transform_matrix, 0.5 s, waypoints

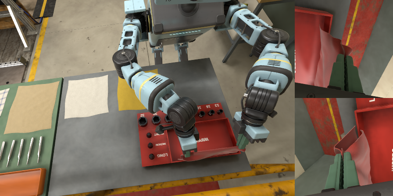R 771 -127 163, 54 10 -84, -84 1 -54, 3. L 770 83 165, 54 -7 -84, 84 -1 55, 2. Base. Camera 798 -249 775, -42 0 -91, 13 99 -6
right matrix: 0.047 -0.843 0.535 0.771 -0.995 0.006 0.097 -0.127 -0.085 -0.537 -0.839 0.163; gripper: 0.003
left matrix: 0.047 0.837 0.545 0.770 0.997 -0.009 -0.073 0.083 -0.057 0.547 -0.835 0.165; gripper: 0.002
base: 0.000 0.000 0.000

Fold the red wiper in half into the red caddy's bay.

right matrix: 0.039 -0.839 0.543 0.772 -0.996 0.013 0.093 -0.128 -0.085 -0.545 -0.834 0.146; gripper: 0.005
left matrix: 0.047 0.836 0.547 0.771 0.997 -0.008 -0.072 0.084 -0.056 0.549 -0.834 0.149; gripper: 0.005
